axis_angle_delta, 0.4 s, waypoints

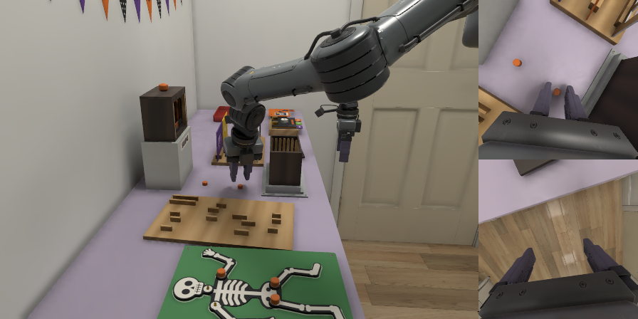R 391 27 23, 0 1 -100, 57 -82 -1, 94. L 482 421 39, 30 -17 -94, -49 -87 0, 28. Base. Camera -149 1039 441, 66 -65 -37, -70 -71 -1

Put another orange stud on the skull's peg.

right position: 0.0 0.0 0.0
left position: 0.0 0.0 -2.0; rotation: -0.15 0.90 0.41 0.1
